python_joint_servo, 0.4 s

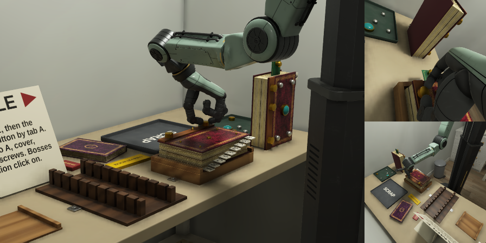R joints -35 20 68 -33 -106 117, 529 172 90, 0 -1 -100, 6 -100 1, 5, tips 19 39 128, 24 72 130, 8 53 76, -13 50 68. Torso joints 823. Base. Camera -1068 545 535, 95 -18 -26, -18 -98 1
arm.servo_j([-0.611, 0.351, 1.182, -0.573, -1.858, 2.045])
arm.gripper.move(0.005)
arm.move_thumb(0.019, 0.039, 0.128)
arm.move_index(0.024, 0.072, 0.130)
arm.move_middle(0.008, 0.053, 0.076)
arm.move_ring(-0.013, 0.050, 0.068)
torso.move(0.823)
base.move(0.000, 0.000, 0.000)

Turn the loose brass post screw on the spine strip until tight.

arm.servo_j([-0.602, 0.380, 1.132, -0.551, -1.871, 2.107])
arm.gripper.move(0.000)
arm.move_thumb(0.024, 0.052, 0.122)
arm.move_index(0.026, 0.060, 0.124)
arm.move_ring(-0.013, 0.052, 0.067)
